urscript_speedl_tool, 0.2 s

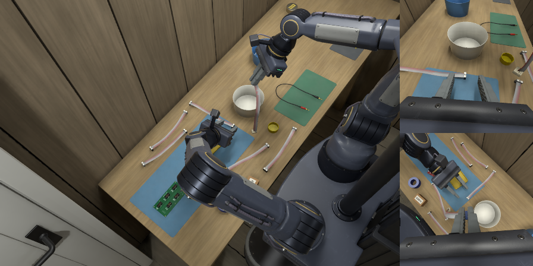R 96 840 667, -46 88 -11, -23 0 97, 5. L 7 1042 622, 44 62 65, 83 0 -56, 46. Base. Camera 1108, -8 86 50, 100 9 0

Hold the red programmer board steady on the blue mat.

speedl(in_tool([0.060, -0.136, 0.038, 0.29, 0.00, -0.53]), a=5) # right
rq_move(255) # right
speedl(in_tool([-0.084, 0.027, -0.200, 0.09, 0.00, -0.07]), a=5) # left
rq_move(148) # left
set_base([0.000, 0.000, 0.00])
